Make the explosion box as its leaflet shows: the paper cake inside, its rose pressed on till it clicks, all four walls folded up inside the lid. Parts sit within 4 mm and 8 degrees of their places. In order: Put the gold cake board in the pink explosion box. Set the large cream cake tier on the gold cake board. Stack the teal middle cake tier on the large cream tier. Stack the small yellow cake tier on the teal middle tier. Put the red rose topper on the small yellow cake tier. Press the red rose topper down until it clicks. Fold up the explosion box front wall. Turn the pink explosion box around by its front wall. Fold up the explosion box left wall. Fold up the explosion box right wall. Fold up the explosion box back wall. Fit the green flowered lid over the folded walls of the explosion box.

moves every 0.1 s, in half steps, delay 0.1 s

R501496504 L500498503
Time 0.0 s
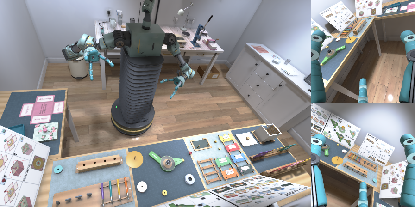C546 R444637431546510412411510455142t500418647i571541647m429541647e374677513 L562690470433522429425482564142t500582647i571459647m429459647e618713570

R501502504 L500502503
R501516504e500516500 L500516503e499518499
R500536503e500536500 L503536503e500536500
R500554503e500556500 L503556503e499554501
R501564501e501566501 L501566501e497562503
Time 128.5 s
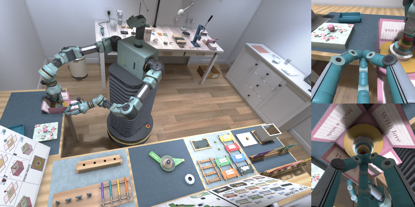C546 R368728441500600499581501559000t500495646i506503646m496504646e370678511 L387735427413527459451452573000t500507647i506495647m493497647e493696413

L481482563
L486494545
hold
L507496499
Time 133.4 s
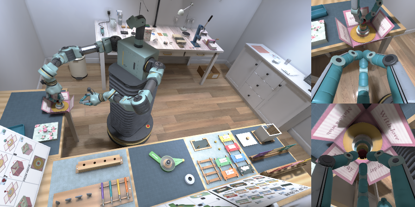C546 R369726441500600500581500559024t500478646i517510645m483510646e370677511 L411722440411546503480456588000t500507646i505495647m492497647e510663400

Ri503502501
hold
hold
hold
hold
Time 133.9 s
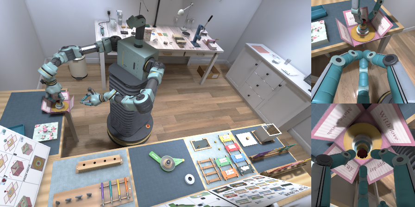C546 R369726441500600500581500559034t500475646i522513647m478512646e370677511 L412721439412547505482456588000t500507646i505495647m492497647e513660399

hold
hold
hold
hold
Lt500497499
hold
hold
Lt500497498
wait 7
Lt500496499
hold
hold
hold
hold
hold
hold
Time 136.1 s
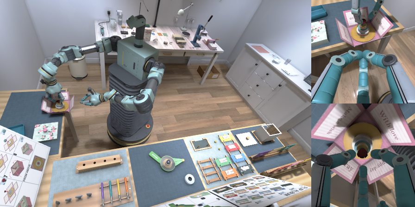C546 R369726441500600500581500559034t500475646i522513647m478512646e370677511 L412721439412547505482456588000t500507646i505495647m492496647e513660399

hold
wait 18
R499504501i499499500m501500500
R499510501
R496520501
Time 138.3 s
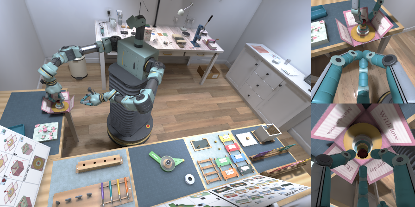C546 R369726441500600500581500559033t500475646i521512647m479512646e370677511 L412721439412547505482456588000t500507646i505495647m492496647e513660399

R497524500
R499522501
hold
hold
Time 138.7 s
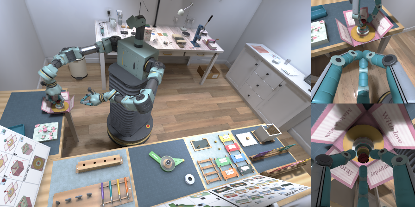C546 R368730441501600500581500559032t500475646i521512647m479512646e371680511 L412721439412547505482456588000t500507646i505495647m492496647e513660399

R501500501
hold
Rt500504500i496498500m503498500
Rt500505500m504497500
Rt500505500i496498500m504497500
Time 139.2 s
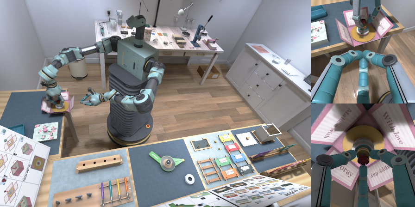C546 R368731441500600500581500559029t500478646i519511647m481512647e371680511 L412721439412547505482456588000t500507646i505495647m492496647e513660399

Rt500505500i496497500m504497500
Rt500505500i496497500m504498500
Rt500505500i495497500m504498500
Rt500499500i499500500m504498500
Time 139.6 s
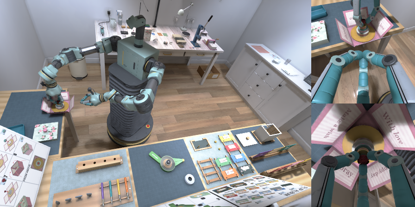C546 R368731441500600500581500559018t500483647i515509647m485509647e371680511 L412721439412547505482456588000t500507646i505495647m492496647e513660399

Rt500502499i496498498m503498499 Lm505501498
Rt500506497i492495495m507496496
Rt500507497i491495495m507496495
Rm507496496
R501494501
R503492503
R501490501
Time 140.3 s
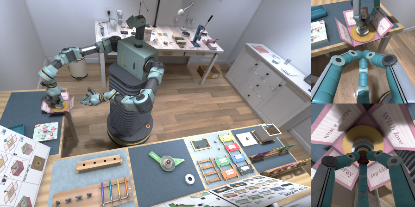C546 R368731441500600500581500559016t500484646i514508646m486508646e371680511 L412721439412547505482456588000t500507646i505495647m492496647e513660399

R501490501
R501490501
hold
hold
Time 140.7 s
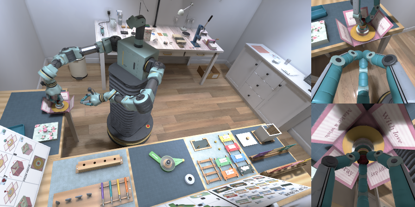C546 R368729441500600500581500559016t500484646i514508646m486508646e371679511 L412721439412547505482456588000t500507646i505495647m492496647e513660399

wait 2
R503498503
R503500503 Li496504497
R504502504
R504504504
Lm506502498
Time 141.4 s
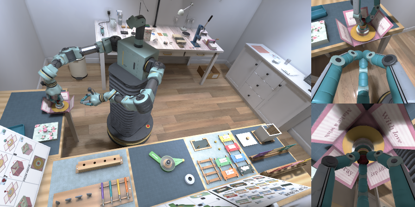C546 R368730441500600500581500559016t500484646i514508646m486508646e371680512 L412721439412547505482456588000t500507646i505495647m492496647e513660399

R503502503t500505498i495496497m506497497
R501500501t500502499i498499499m502499499
Rt500499500i501500500m499500500
Rt500498500i502501500m498501500
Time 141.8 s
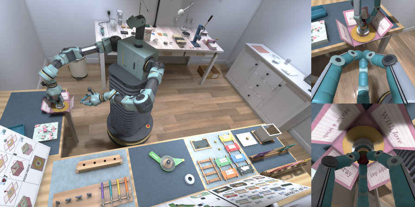C546 R368731441500600500581500559017t500484646i515508647m486508646e371680512 L412721439412547505482456588000t500507646i505495647m492496647e513660399

Rt500496500i503502500m497501500
Rt500495500i503502500m496502500
Rt500495500i504503500m496503500
hold
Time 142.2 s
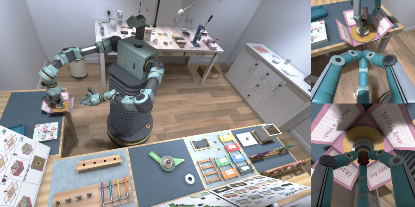C546 R368731441500600500581500559024t500480646i517510647m483509646e371680512 L412721439412547505482456588000t500507646i505495647m492496647e513660399

Rt500498500m498502500
hold
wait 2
R501490501
R501480501
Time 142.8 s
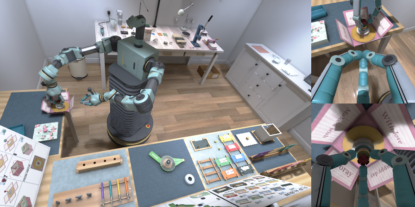C546 R368731441500600500581500559032t500476646i520512647m479512646e371680512 L412721439412547505482456588000t500507646i505495647m492496647e513660399

R500466503500498500500
R497454503501496501500
R483450502501490501500
R465452500500482500500t500497500i503501500m498501500
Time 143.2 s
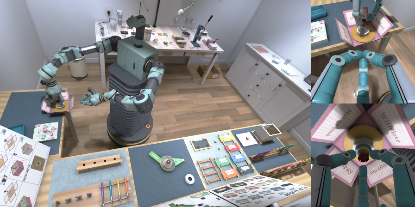C546 R368726441500600500580500560032t500476646i520512647m479512646e370676511 L412721439412547505482456588000t500507646i505495647m492496647e513660399

R446468500500472500500
R433482501500468500500t500498500i502501500m498501500
R436494501501470501500
R449500503501474501500 Lm505501497
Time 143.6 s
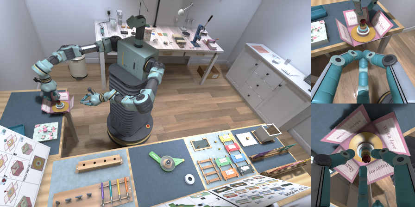C546 R360721441500600500571500571037t500473646i523513647m478513647e371674510 L412721439412547505482456588000t500507646i505495647m492496647e513660399

R467500503
hold
hold
Li496504498
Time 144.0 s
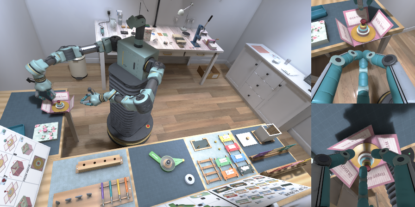C546 R354722441500600501564499577037t500473646i523513647m477513647e372675508 L412721439412547505482456588000t500507646i505495647m492496647e513660399

hold
hold
B503501503
B512503514
R503498500 B523507528
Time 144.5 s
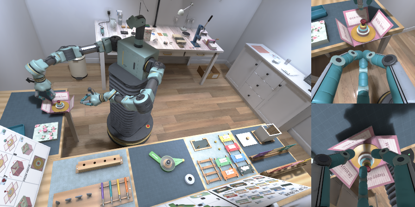C546 R354722440500600501564500577037t500473646i523513647m477513647e371675505 L412720438412547504481456588000t500507646i505495647m492496647e515660397

B534511540
B540513547
B542513550
B538512546
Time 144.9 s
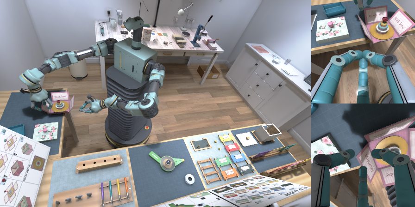C546 R361723408500600501554499584037t500473646i523513647m477513647e371675472 L418721413412547494471456585000t500507646i505495647m492496647e526660385

Lm506501498 B530510536
B518506523
Li496504497
hold
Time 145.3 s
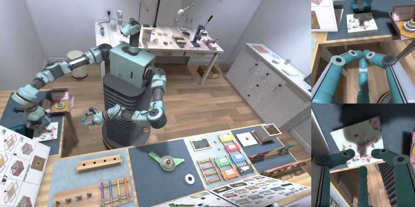C546 R368722385499600501546499589037t500473646i523513647m477513647e371675456 L426721395413547486463456582000t500507646i505495647m492496647e533660379

hold
R499498501499500499500
R502502496
hold
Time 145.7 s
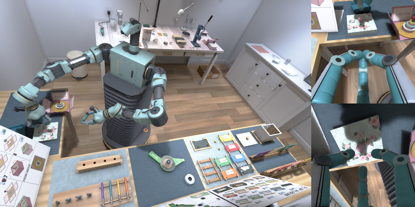C546 R368722387500600500546500589037t500473646i523513647m477513647e371675456 L426720397413547486463456582000t500507646i505495647m492496647e534660379

hold
hold
hold
hold
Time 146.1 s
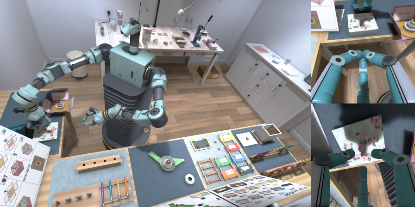C546 R369722386500600501546500589037t500473646i523513647m477513647e371675456 L426721396413547486463456582000t500507646i505495647m492496647e534660379

hold
hold
hold
R503504503
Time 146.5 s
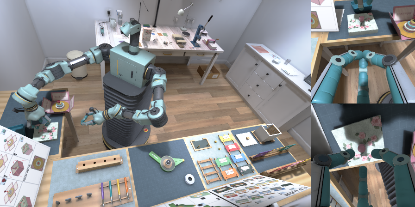C546 R369722386500600500546500589037t500473646i523513647m477513647e371675456 L426721396413547486463456582000t500507646i505495647m492496647e534660379

R504514502
R506532500
R509544498t500503500i498499500m502499500
R509550498t500503499i495497498m504498498
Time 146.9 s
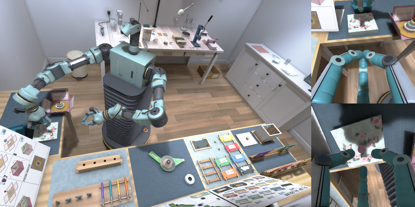C546 R369724386500600500546500589037t500473646i523513647m477513647e371676456 L426721396413547486463456582000t500507646i505495647m492496647e534660379

R507548499t500502500i498499500m502499500
R506542500t500502499i496498499m503498499
R504536502t500500501i501501501m499500501
R503528500m499500501
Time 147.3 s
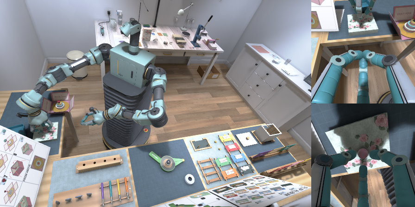C546 R370732385500600501546500589030t500476646i520511646m480512646e373681455 L426721396413547486463456582000t500507646i505495647m492496647e534660379

R501520501
Ri501500500
R503502503
hold
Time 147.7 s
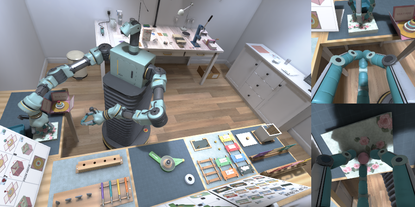C546 R370736385500600500546500589032t500476647i521512647m479512647e373683455 L426721396413547486463456582000t500507646i505495647m492496647e534660379

hold
hold
Rt500506500i496498500m505497500 L495496510500504500500t500500499i499502498m502500498
L486494518500512500500t500512500i511496500m491494500
Rt500506500i496498500m505497500 L470492535499522501500t500521500i524488501m479487501
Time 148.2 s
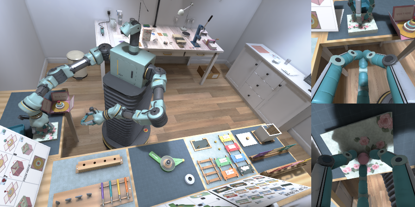C546 R370736385500600500546500589025t500480647i518510647m482510647e373684456 L425721397412547487465456582003t500510646i507494646m491495646e533660379

Rt500506500i496498500m505497500 L455492552500532503500t500527500i526486500m477485500
Rt500506500i496498500m505497500 L439494569500544503500i518490500m483490500
Rt500501500i500499500m505497500 L427498580500552503500
Rt500505497i495496497m506497497 L419506587500558503500i503499500m497499500
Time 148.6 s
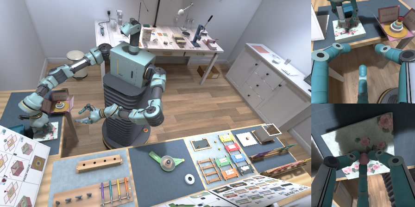C546 R370736385500600500546500589018t500484648i516510647m486508648e373684456 L418720405411546502479456587055t500535646i531482647m470482647e528659380

Rt500511494i486492492m513493492 L419514587501558501500
R500492503t500516492i481489489m517490488 L425522578501554501500
R501482504 L434526568501548501500i499500500
R501462507 L451528550501538501500t500499501m501501500
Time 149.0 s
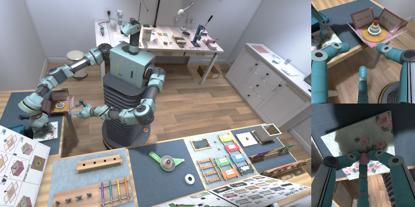C546 R370736385500600500546500589015t500486647i516509646m487507646e373684456 L405722418415545529507455589058t500537646i532482647m468481647e516662381

R499442514i481489489 L464522535500528503500
R496418531t500515492m517490489 L482514519t500499500
R488400552
R480386580500502500500i480489488m518489489 L500500506500504500500
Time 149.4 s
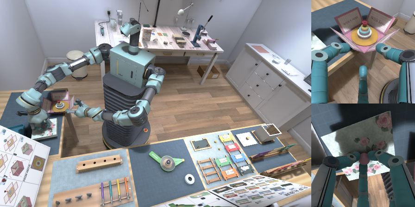C546 R369726389500600500546500589015t500486646i516509646m488508646e369678459 L400726424420544541521455587056t500536647i532481647m469482647e508669383

R472384603t500516492i479488488m518489488
R465392626
R460404641
R457422655501502499500
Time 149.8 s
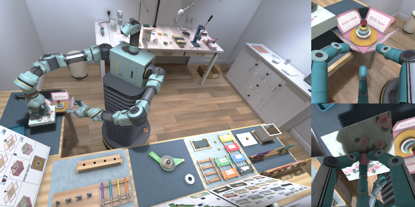C546 R364711403499600500547501589015t500486646i515509646m487507646e360670469 L400726425421544542521455587056t500536646i532481647m469482647e508669384

R455438662
R455460668501502499500
R455480665
R458502654501502499500
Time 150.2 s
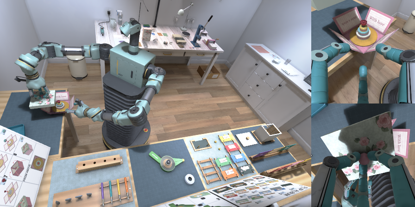C546 R356702431500600499547501588015t500486646i515509646m487507646e348662498 L400726425421544542521455587056t500536646i532481647m469482647e508669384

R464516633
R474524599
R484524569
R492516539
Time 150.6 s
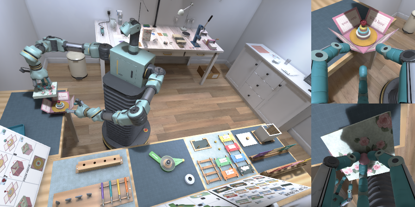C546 R351705449500600500548500588015t500486646i515509646m487507646e346664516 L400726425421544542521455587056t500536646i532481647m469482647e508669384

R496508520
hold
R501498504
hold
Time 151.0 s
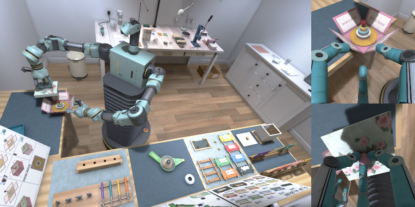C546 R350706451500600500548500588015t500486646i515509646m487507646e346665519 L400727424421544542521455587056t500536646i532481647m469482647e508669384

hold
hold
hold
R503496500
R504496499
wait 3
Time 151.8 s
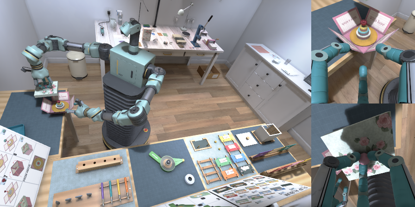C546 R350706451500600500548500588015t500486646i515509646m487507646e346665519 L400726424421544542521455587056t500536646i532481647m469482647e508669384

R501500501496502496500 L506502500499500496500
R501502501493502490500 L508510500495500491500
R500508503488504481500 L511524498490500480500
R498514504483506472500 L516536497486500472500
R497522503482506471500 L510542496483500469500
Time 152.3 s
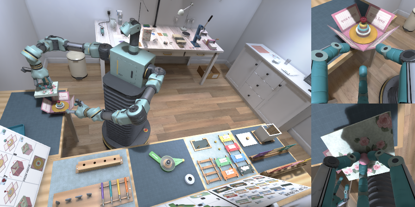C546 R350707451505600497549500587015t500486646i515509646m487507646e346666520 L400728424423548541519456588056t500536646i532481647m469482647e506666384

R499530501481506474500 L504542499484500474500
R503540500487504482500 L490534507488500481500
R507546499 L481528512
R511546498496502496500 L472520517i500501500
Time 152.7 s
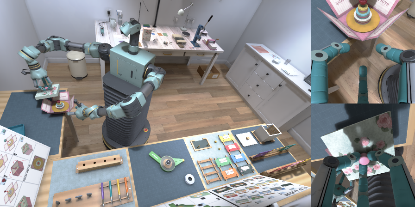C546 R350712451519597488552501586015t500486646i515509646m487507646e346669526 L401736424431562537513461591056t500536646i532481647m469482647e497657388

R514540495 L471514518
R519526491 L469506517
R525512488 L472500517
R529502487501500501500t501516492i479488487 L474496516
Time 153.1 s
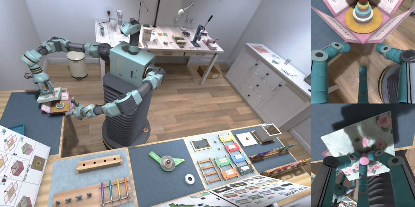C546 R352719450521597486552501585015t500486646i515509646m487507646e347672527 L396739426432564536513462591056t500536646i532482647m469482647e491658391

R533496486 L477494516
R533492486 L478492514
R533492486 L478492514
R533492486 L478492514
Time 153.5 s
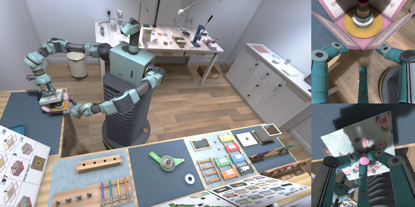C546 R356719447520597487552501585015t500486646i515509646m487507646e346673525 L392739429432564536513462591056t500536646i532482647m469482647e487658393

R533492486 L478492514
R533492486 L478492514
R533492486501500501500 L478492514
R530494486501500504500 L481492512
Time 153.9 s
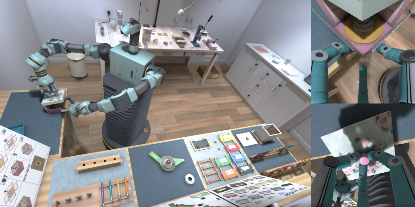C546 R361719445520597487552501585015t500486646i515509646m487507646e346673522 L388738431432564536513462591056t500536646i532482647m469482647e483657395

R530496486503500506500 L484492512t500501500
R525502488505500509500 L490494509
R522504491506500513500
R519508494509500516500t501516492m518489489 L498496504
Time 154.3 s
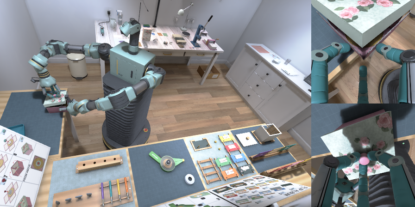C546 R365719443517598489552501585015t500486646i515509646m487507646e346673517 L385737433432564536513462591056t500536646i532482647m469482647e480657398

R516510494509500519500t501516492
R516512494509500519500t501516492
R514510495509500519500t501515492
R511508498508500515500t501515492
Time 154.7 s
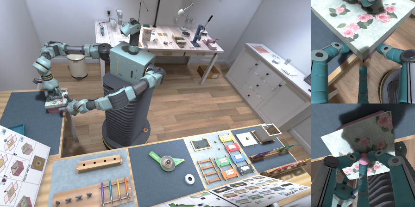C546 R367720442508599493552502585015t500486646i515509646m487507646e346673514 L385737433432564536513462591056t500536646i532482647m469482647e480657398

R509506498505500512500t501516492
R507502499504500507500t501516492 Li499500500
Rt501516492 Lt500500501
Rt501515492
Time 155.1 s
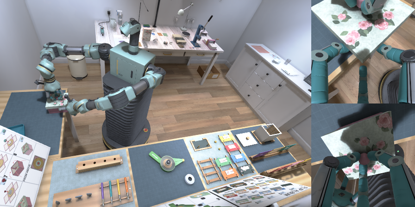C546 R368722441501600497552502585015t500486646i515509646m487507646e347673510 L385737433432564536513462592056t500536646i531482647m469482647e480657398

Rt501515492
Rt501516492
Rt501516492
Rt501515492
Rt501515492 L506498497t500500499
Rt501515492 L512498495i500501499
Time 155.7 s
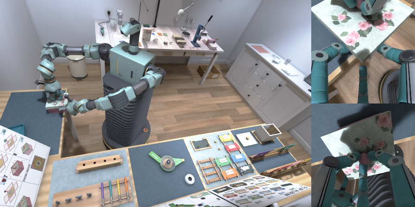C546 R368722441501600497552502585015t500486646i515509646m487507646e347673509 L385737433432564536513462591056t500536647i531481647m469482647e480657398

R501496499t502516492 L522500491
R499496499t502516492 L533500486i501501500
R490496498t502515492 L546500477
R483496496t502515492 L554498470503500503500
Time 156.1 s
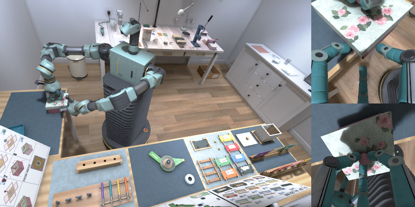C546 R367722441501600497552502585015t500486646i515509646m487507646e347673509 L389737431432564536512462591056t500536646i531482646m469482647e484657395

R474496492500500503500t502515492 L546494464507500510500
R465496488501500504500t502515492 L532492461510500520500i499500500
R462496485504500507500t502515492 L512490460516500529500
R460494485504500507500t502515492 L495490459518500535500
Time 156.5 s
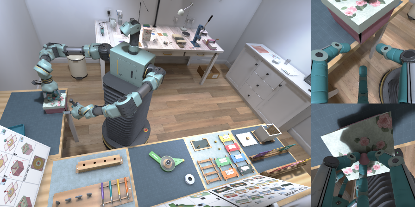C546 R362722439499600498552502585015t500486646i515509646m487507646e347673508 L394736425427556539516459590056t500536646i531482647m469482647e495665388

R467494487504500507500t502515492 L489492464515500532500
R474494492503500506500t502515492 L490494471513498526500
Rt502515492 L495496483
R494496500t502515492i478488486
